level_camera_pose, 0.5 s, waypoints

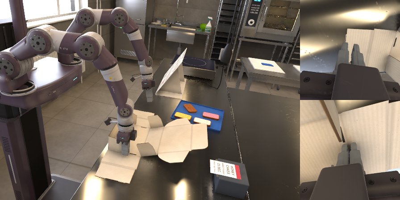R -47 673 791, 5 100 -1, -23 0 -97, 6. L 56 602 1182, 21 96 -20, -27 -14 -95, 10. Base. Camera 691, 4 46 89, 100 -9 0
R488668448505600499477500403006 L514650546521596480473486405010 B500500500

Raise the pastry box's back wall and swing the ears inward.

R488668448505600498476500403000 L514650546521596481473486405010
